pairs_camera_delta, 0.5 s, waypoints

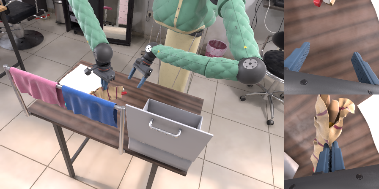R -196 -39 1072, -10 72 69, -76 -50 42, 3. L -44 -75 1200, -50 81 32, -61 -58 53, 83. Camera 1653, 10 -72 -69

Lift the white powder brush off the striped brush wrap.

R: position x=+0 y=+0 z=+0 rotation rx=+0.0 ry=-0.1 rz=-0.1 grip=+1 | L: position x=-20 y=+6 z=+8 rotation rx=-0.9 ry=-5.1 rz=-1.7 grip=-6
